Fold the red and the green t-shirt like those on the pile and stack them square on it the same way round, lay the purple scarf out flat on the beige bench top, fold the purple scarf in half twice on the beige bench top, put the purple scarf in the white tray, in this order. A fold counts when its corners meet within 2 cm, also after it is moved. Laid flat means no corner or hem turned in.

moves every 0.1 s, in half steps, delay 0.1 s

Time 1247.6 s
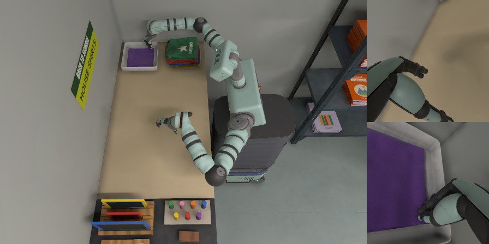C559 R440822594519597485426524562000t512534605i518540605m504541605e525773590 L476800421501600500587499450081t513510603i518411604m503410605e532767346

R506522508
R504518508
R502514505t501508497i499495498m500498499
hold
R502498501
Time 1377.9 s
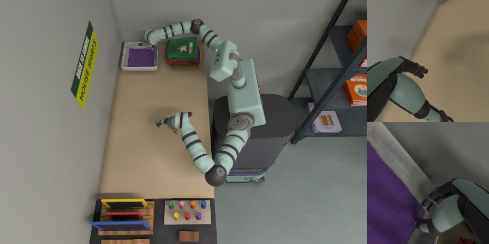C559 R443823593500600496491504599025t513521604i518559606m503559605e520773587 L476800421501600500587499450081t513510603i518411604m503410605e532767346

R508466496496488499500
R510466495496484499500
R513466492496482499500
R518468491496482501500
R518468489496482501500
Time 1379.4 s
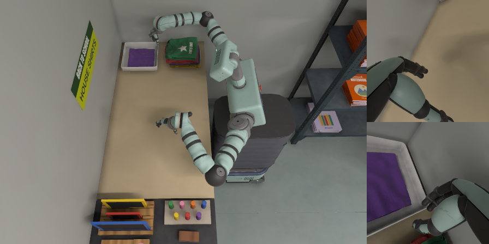C559 R452801586506599489450512586028t513519605i518560606m503559605e533765593 L476800421501600500587499450081t513510603i518411604m503410605e532767346

hold
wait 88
R504482489502492501500t500498500i500502500m500502501
R504466476504486501500t500492500i500507500m500508501
R503454465504480501500t500487500i500513500m500513500
R502448456504474501500t500483500i500517500m500517500
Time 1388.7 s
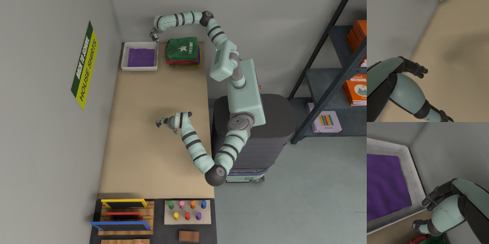C559 R452798584506599491446511583032t513518605i518562606m503561606e533764593 L476800421501600500587499450081t513510603i518411604m503410605e532767346

R503452453505474504500t500481500i500518500m500518500
R504462451505474504500t500482499i500517499m500519500
R505470449503472503500t500487498i500511498
R505474447502472505500
R508478446502472507500i500502499
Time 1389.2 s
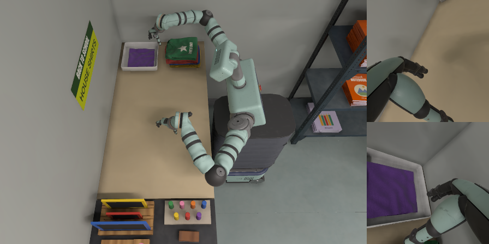C559 R453787571505600496426506567081t513492604i518587605m503587606e532762592 L476800421501600500587499450081t513510603i518411604m503410605e532767346

R509480444502470507500
R507482441504470508500
R509482437504472508500
R511484436502472507500
R511486436502472505500
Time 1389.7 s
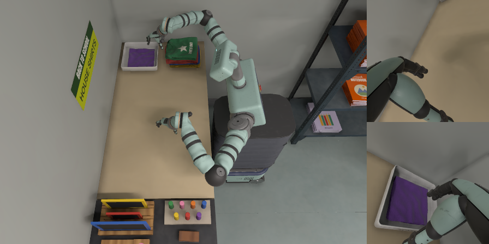C559 R454782553497600501409497542081t513490603i518585605m503590606e531761591 L476800421501600500587499450081t513510603i518411604m503410605e532767346

R512490434502472505500
R512490434502472507500
R510494446501478504500
R506496464501484503500
R504496482
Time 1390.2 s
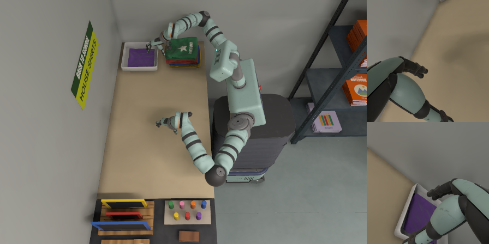C559 R456781538493600502402492520081t513490603i518585605m503590606e527761589 L476800421501600500587499450081t513510603i518411604m503410605e532767346

hold
hold
hold
hold
B494500500
B483500500
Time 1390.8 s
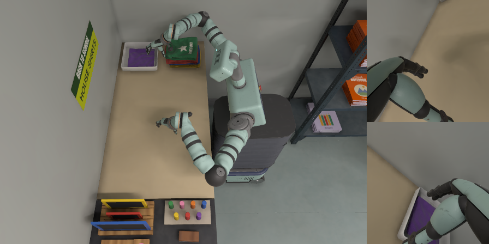C559 R457781536492600502402492517081t513490603i518586605m503590606e527761588 L476801421502600500587498450081t513510603i518411604m503410605e533767346

B469500501
B457500501
B448500501
B443500501
B440500501
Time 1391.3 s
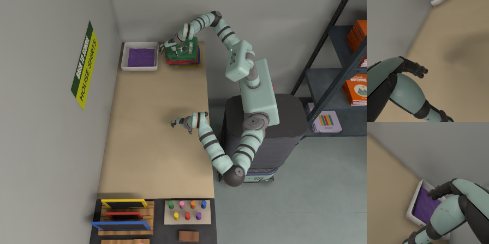C559 R479780536492600502402491517081t513490603i518586605m503590606e545761589 L499800421501600500587499451081t513510603i518411604m503410605e552767345

B442500501
B447500501
B456500501
B467500500
B480500500
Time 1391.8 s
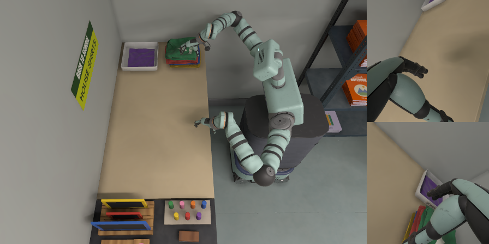C559 R507780535491600502402491516081t513490603i518586605m503590606e574761588 L528800421501600500587499451081t513510603i518411604m503410605e581767346

hold
R496500499
hold
hold
hold
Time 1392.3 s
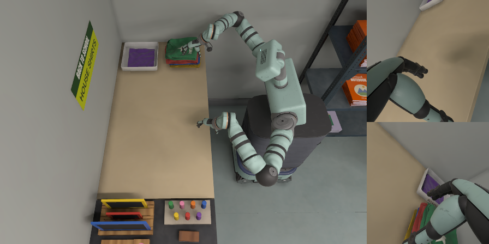C559 R509781535492600502402492516081t513490603i518586605m503590606e579761588 L529801421502600500587498451081t513510603i518411604m503410605e586767346

hold
hold
hold
hold
hold
